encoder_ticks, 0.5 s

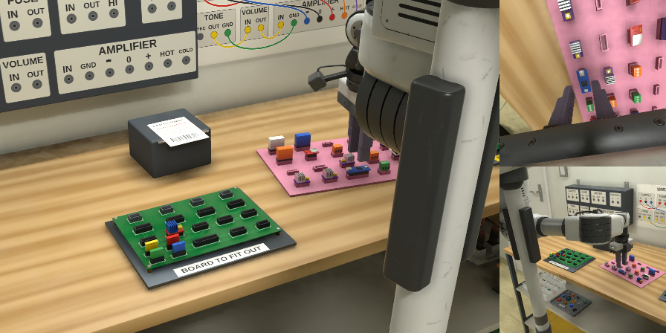R joints 101 96 -102 115 -89 77 -53, 552 -316 61, 0 0 -100, 91 -41 0, 28. Torso joints 615. Base. Camera -144 604 628, 64 -61 -47, -68 -73 2
3200,3146,887,3352,1037,2919,1444,28,615,0,0,2048

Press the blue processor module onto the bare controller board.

3196,3138,875,3345,1023,2911,1443,28,615,0,0,2048
